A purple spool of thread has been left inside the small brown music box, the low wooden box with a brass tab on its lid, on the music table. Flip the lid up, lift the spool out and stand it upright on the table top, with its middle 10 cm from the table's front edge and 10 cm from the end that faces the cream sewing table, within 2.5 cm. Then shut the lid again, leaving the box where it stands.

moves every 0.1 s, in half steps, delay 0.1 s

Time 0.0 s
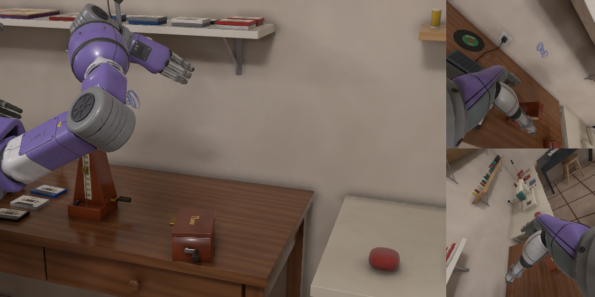C518 R463562600529537588584534458096t515488623i521606624m504606625r487607622e440573505 L346608662594532489504459409096t515512623i521394624m504394625r487393622e259644632

hold
Rm500498500
Ri498500500m500481499r500489501
Ri496500500m500456485r500458494
Ri495500500m502444462r502436467
Rm502458456r503448447
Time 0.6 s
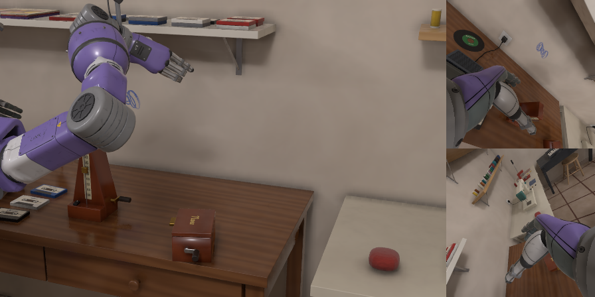C518 R463562600529537588584534458086t515488623i518605624m504573618r487578620e440573505 L346608662594532489504459409096t515512623i521394624m504394625r487393622e260644632

Ri498500500m502481468r502477456
Rr501496478
Rm500499494r500499493
Ri500499500m500500495r500500495
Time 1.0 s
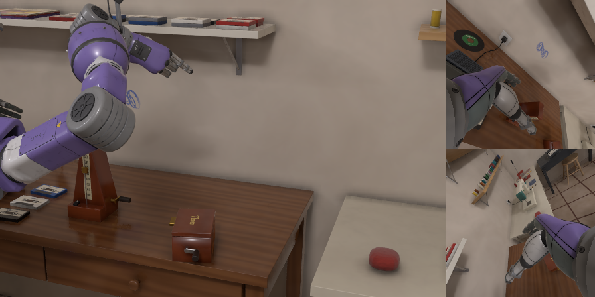C518 R463562600529537588584534458071t515488623i516605624m506543578r490540570e440573505 L346608662594532489504459409096t515512623i521394624m504394625r487393622e260644632

R501504504502500507500t500506501i499494501
R500508513507500517500t500511501i499489501
R501514522513500530500t500512501i500485501
R501522528518500540500t500513500i500486500
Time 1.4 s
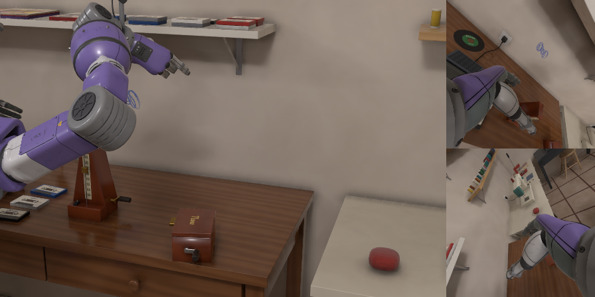C518 R463563601526536590581543459059t515496624i515596625m506543574r490540566e441573506 L346608662594532489504459409096t515512623i521394624m504394625r487393622e259644632

R499528534520500552500t500513500i500487500
R498534537524500559500t500513500i500488500
R496534537527500562500t500513500i500487500
R496536535528500565500t500512500i500490500
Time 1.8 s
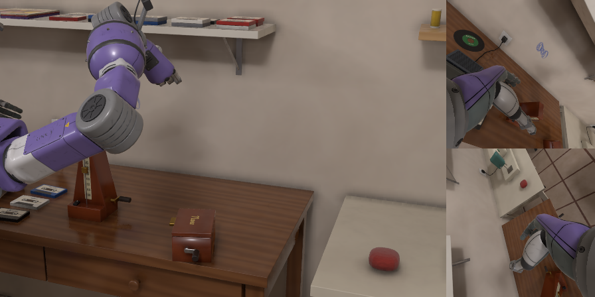C518 R462569609513528595556577470035t515511624i515579625m506543574r490540566e443575509 L346608662594532489504459409096t515512623i521394624m504394625r487393622e260644632

R497536533529502563500t500509500i500495500
R497536533529502563500t500502500i500495500
R498534531529502563500t501515497i502481496m500500498r500500498
R496532528529504563500t500502500i500499500m500500501r501500500
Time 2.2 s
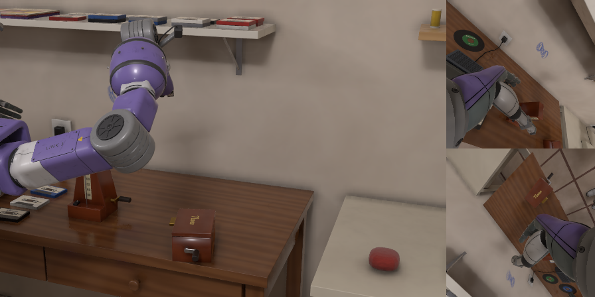C518 R461576617505510599512599489021t515521624i515571625m506543574r490540566e448585512 L346608662594532489504459409096t515512623i521394624m504394625r487393622e259644632

R496532528526506564500t501511498i501491498m500500499r500500499
R498532529526506566500t500494501i499510502m500500501r500500501
R500530530524508564500t499495501
R498532529524510566500
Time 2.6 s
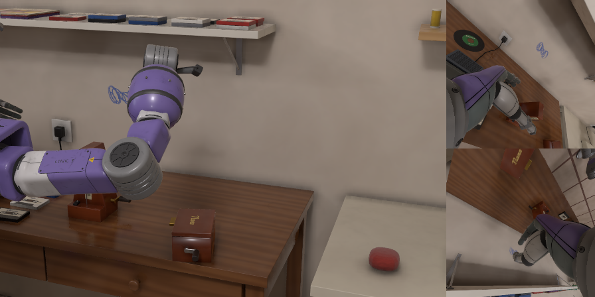C518 R461582623510493599463592510013t516527623i516566625m506543573r490540565e452600514 L346608662594532489504459409096t515512623i521394624m504394625r487393622e259644632

R497530527522510565500
R499532527521510567500
R500532525519510566500
R498532525519510566500
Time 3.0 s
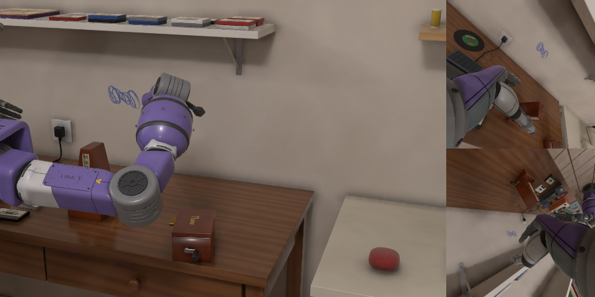C518 R461589629524485596425560528020t515522625i515571626m506543574r490540566e453615516 L346608662594532489504459409096t515512623i521394624m504394625r487393622e259644632

R498530525517510565500e491556501
R498532525517510567500
R496534524517510567500
R494536523519510566500
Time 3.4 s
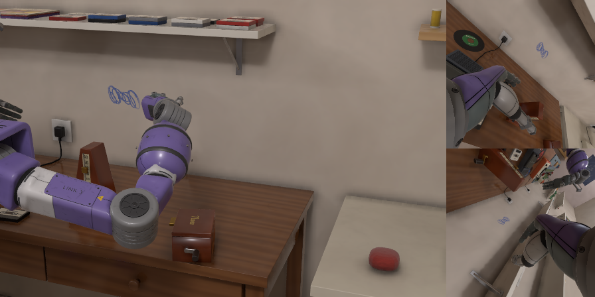C518 R461596635538488592409513539020t515522625i515571626m506543574r490540566e452627517 L346608662594532489504459409096t515512623i521394624m504394625r487393622e259644632

R492536523519510566500
R491536520519510568500
R492538516522512565500
R491544514524516564500
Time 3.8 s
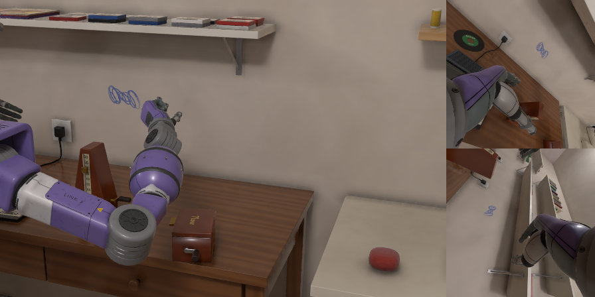C518 R460604639549498587419462544020t515522625i515571626m506543574r490540566e449636517 L346608662594532489504459409096t515512623i521394624m504394625r487393622e260644632

R493550508523522561500
R497556501521530556500
R498564493518538551500
R498566487514540545500
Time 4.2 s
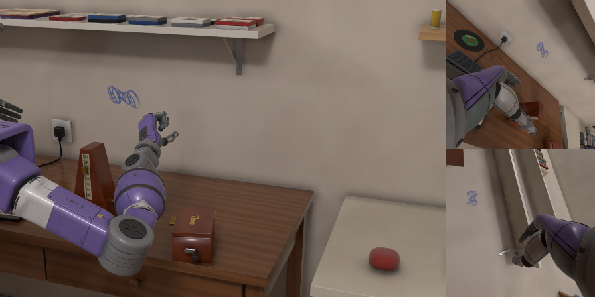C518 R460616640563509577454425547020t515522625i515571626m506543574r490540566e447642517 L346608662594532489504459409096t515512623i521394624m504394625r487393622e259644632

R498566482511542542500
R495560479508542539500
R492556474506540536500e455568533
R493550472507536534500
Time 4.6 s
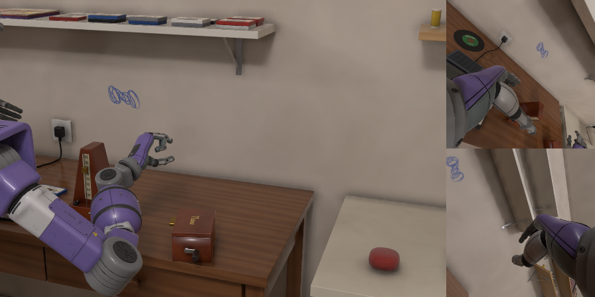C518 R459631635578526557495412548020t515522625i515571626m506543574r490540566e439657523 L346608662594532489504459409096t515512623i521394624m504394625r487393622e260644632

R495548471510536533500
R498544470510536531500
R499544468511536529500
R500544464510534527500
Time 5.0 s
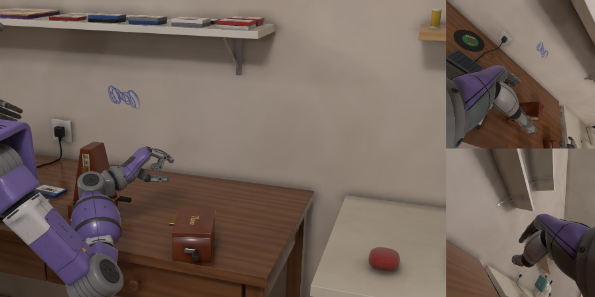C518 R458642628582543538529412538020t515522625i515571626m506543574r490540566e427670530 L346608662594532489504459409096t515512623i521394624m504394625r487393622e260644632

R502544463510534525500e450532523
R505546461508536524500e454528522
R506546460508538520500e454526522
R506546460509538518500e455522518
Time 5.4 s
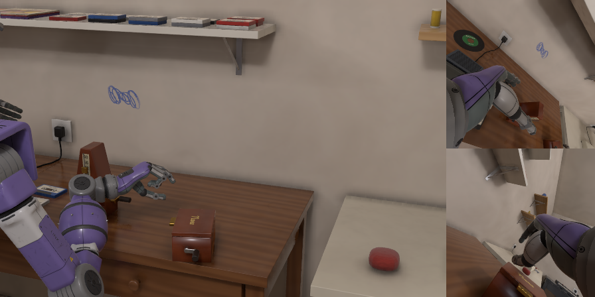C518 R458653619580556520553418521020t515522625i515571626m506543574r490540566e416678535 L346608662594532489504459409096t515512623i521394624m504394625r487393622e260644632

R508544460506536513500
R510546459505536510500
R508540465502532507500
R505528474501524504500
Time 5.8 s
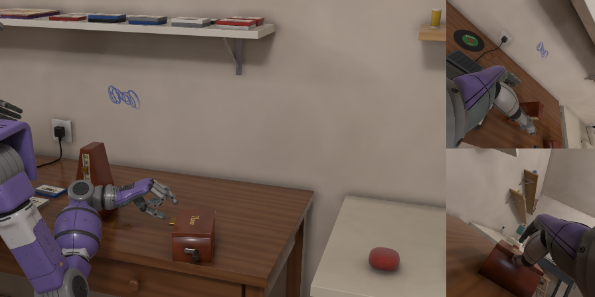C518 R460663609577563502563423502020t515522625i515571626m506543574r490540566e407682538 L346608662594532489504459409096t515512623i521394624m504394625r487393622e259644632

R503516484499514502500
R503510491500508500500
R504504495500504500500
hold
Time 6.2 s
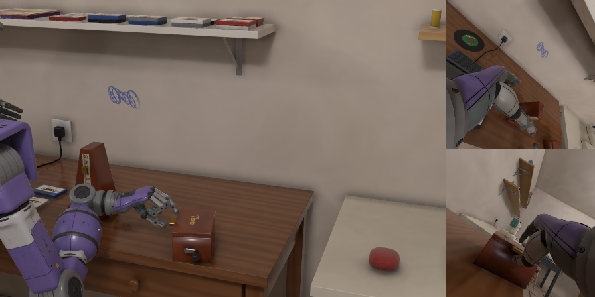C518 R461666606577564495564423495020t515522625i515571626m506543574r490540566e404683539 L346608662594532489504459409096t515512623i521394624m504394625r487393622e259644632

R500500500
hold
hold
R508504496
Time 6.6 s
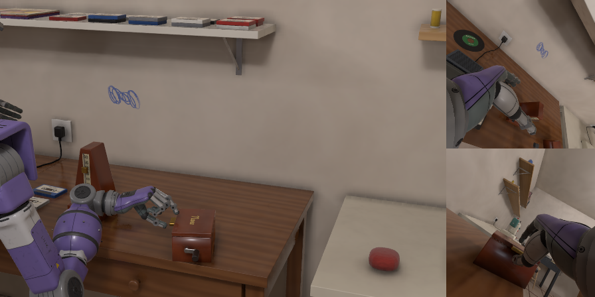C518 R461666606576564495564423495020t515522625i515571626m506543574r490540566e404683539 L346608662594532489504459409096t515512623i521394624m504394625r487393622e259644632

R522508491500498500500
R526500492
R520482497
R518464498501500504500
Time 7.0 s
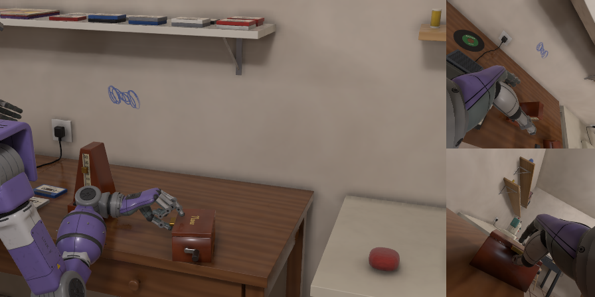C518 R465666604576564495564423496020t515522625i515571626m506543574r490540566e406682537 L346608662594532489504459409096t515512623i521394624m504394625r487393622e259644632

R520452498501500509500e524490521
R528440499500500511500t501501500e533484533
R537430498500500513500e536478542
R549430498501500515500t501502500e541472546
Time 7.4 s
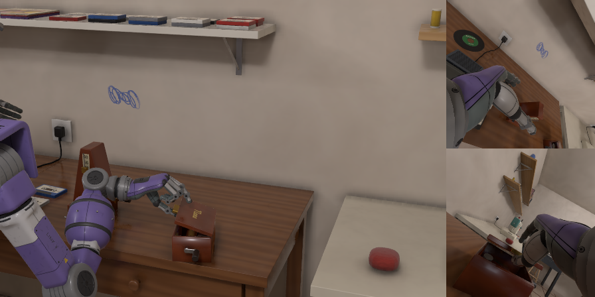C518 R470655604572569496569428496021t515521625i515571626m506543574r490540566e411680542 L346608662594532489504459409096t515512623i521394624m504394625r487393622e259644632

R561434496501500515500
R570444495501500515500
R572460495502500513500t500502499
R565474497500500511500
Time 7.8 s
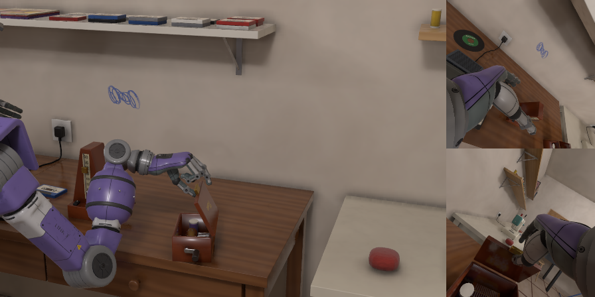C518 R483643603563577496577437495020t515522625i515571626m506543574r490540566e420673551 L346608662594532489504459409096t515512623i521394624m504394625r487393622e259644632

R556484498502500507500
R545492499502500507500
R539496497500500506500t500499501
R511496498
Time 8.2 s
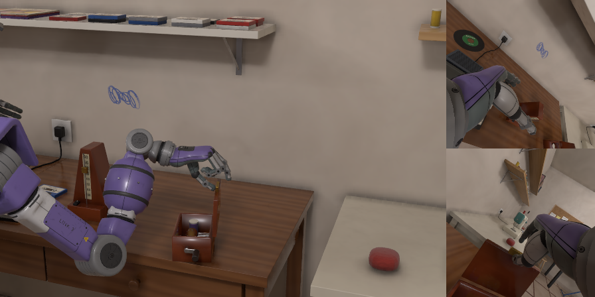C518 R495639603558581496581442494019t515523624i515571626m506543574r490540566e426668555 L346608662594532489504459409096t515512623i521394624m504394625r487393622e259644632

R470494502501498503500e499502502
R445492506500498511500e492502518
R440498509500500523500e473498552
R450516510501502532500e455502569
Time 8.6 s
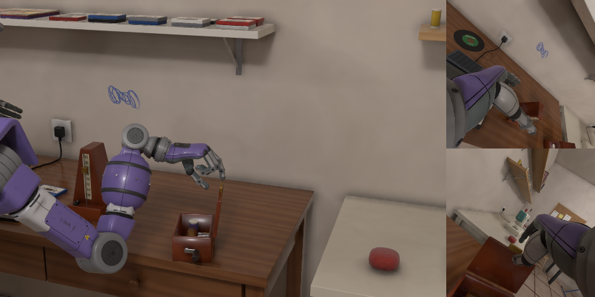C518 R488638603553585497585447495020t515522625i515571626m506543574r490540566e426667557 L346608662594532489504459409096t515512623i521394624m504394625r487393622e260644632

R463540508503500535500e443508567
R472554507501500534500e442508556
R476560507500500536500e454504539
R481554506501500534500
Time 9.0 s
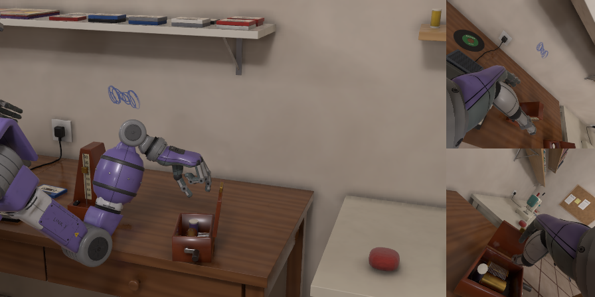C518 R479648605529596498596471494020t515522625i515571626m506543574r490540566e414668571 L346608662594532489504459409096t515512623i521394624m504394625r487393622e260644632

R483548505502500530500
R488534504502502524500
R490520503500500517500
R495510502500500513500
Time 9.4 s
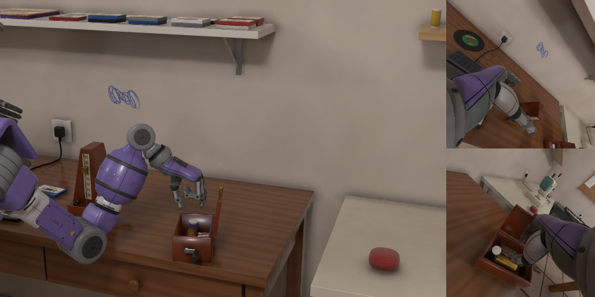C518 R475657606508600500599492494020t515522625i515571626m506543574r490540566e411668575 L346608662594532489504459409096t515512623i521394624m504394625r487393622e259644632

R497504501
R500502500501500503500
hold
R500500500
